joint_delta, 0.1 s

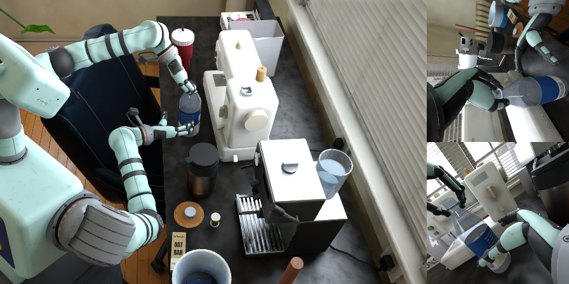R joints 41 -2 -46 84 88 104 -54, 582 3 117, 95 23 -20, 24 -97 0, 81, tips 12 -10 103, 17 89 104, 4 90 105. L joints 82 32 -43 65 119 -81 -64, 641 9 210, 48 -23 -85, 44 90 0, 21, tips 13 -22 104, 17 -56 105, 4 -56 105. Torso joints 193. Camera -102 -584 1082, 54 35 -77, 62 -78 8

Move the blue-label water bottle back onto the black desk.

R499500499502498501499500t500500500i500500500m500500500 L526512502512513484538484t502477492i499515495m500508497
